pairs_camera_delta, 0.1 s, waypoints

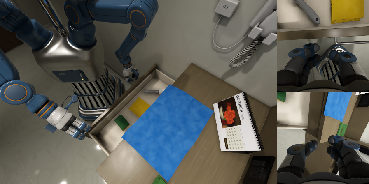R -211 140 463, 65 64 42, 58 -6 -81, 20, tips 0 -22 116, 15 21 117, -15 20 117. L -42 -101 918, 24 63 74, -67 66 -34, 11, tips 0 17 115, 15 -16 116, -15 -17 116. Camera 1420, -2 -48 -88

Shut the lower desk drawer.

R: position x=+0 y=+0 z=+0 grip=+1 thumb thumb_x=+0 thumb_y=+0 thumb_z=+0 index index_x=+0 index_y=+1 index_z=+0 middle middle_x=+0 middle_y=+0 middle_z=+0 | L: position x=+11 y=+28 z=+30 rotation rx=-5.6 ry=+5.4 rz=-3.2 grip=-1 thumb thumb_x=+0 thumb_y=-1 thumb_z=+0 index index_x=+0 index_y=+0 index_z=+0 middle middle_x=+0 middle_y=+0 middle_z=+0
